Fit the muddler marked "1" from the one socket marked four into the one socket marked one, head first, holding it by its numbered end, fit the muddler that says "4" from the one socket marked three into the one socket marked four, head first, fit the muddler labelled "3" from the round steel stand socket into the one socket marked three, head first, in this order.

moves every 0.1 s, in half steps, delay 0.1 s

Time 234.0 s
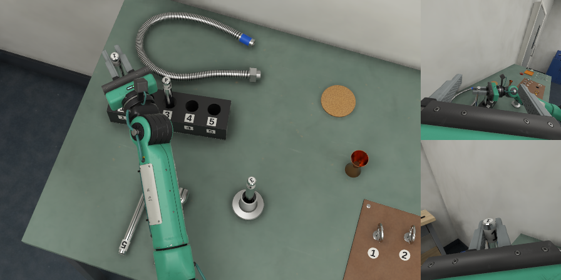C569 R440847438455500589589500545019e483869299 L392797404595508531531502405110e315851319

hold
hold
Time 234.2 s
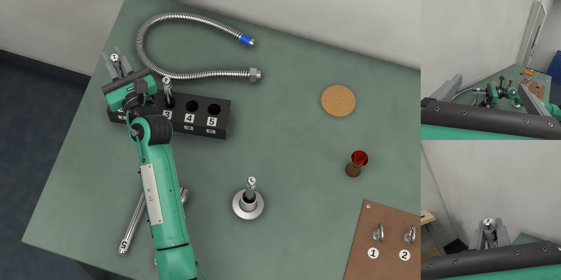C569 R439849438455500589589500545019e483869300 L393797404595508531531502405110e315851319

hold
hold
R501506497
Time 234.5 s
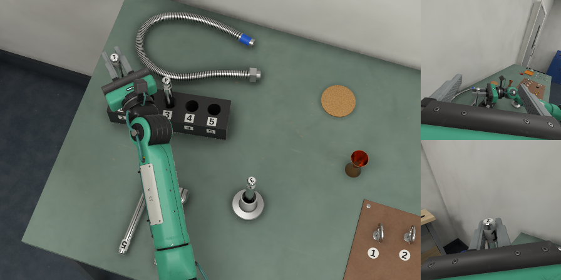C569 R439849438455500589589500545019e483869300 L392797404595508531531502405110e315851319

R501516497
R501522497
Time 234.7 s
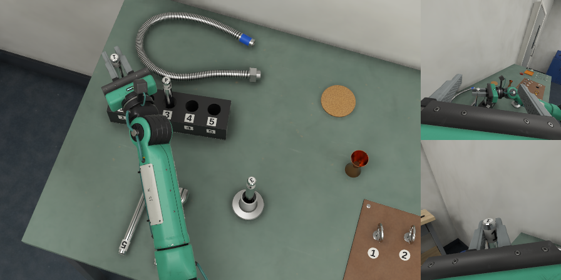C569 R439849438455500589589500545019e484869299 L392797404595508531531502405110e315851319

R503522496
R503526496
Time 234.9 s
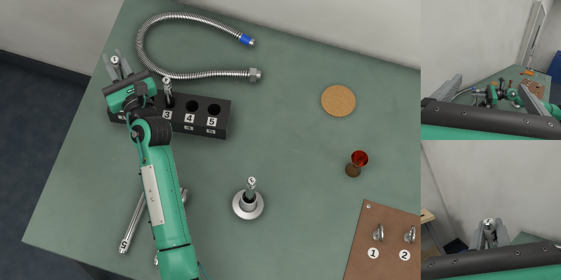C569 R439852438455500589589500545019e485870299 L392797404595508531531502405110e315851319

R503532496
R504542498
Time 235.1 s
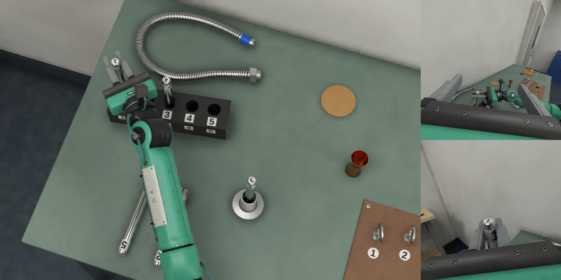C569 R439855438455500589589500545019e487870299 L393797404595508531531502405110e315851319

R504550498
R505546497
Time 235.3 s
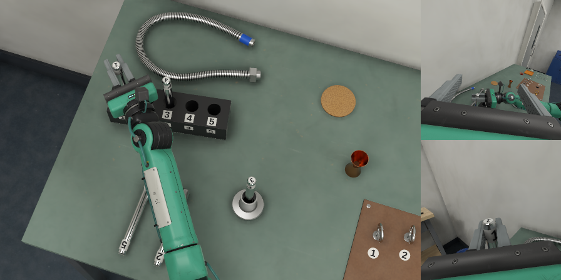C569 R439860438455500589589500545019e491870300 L392797404595508531531502405110e315851319

R505536497
R503524496
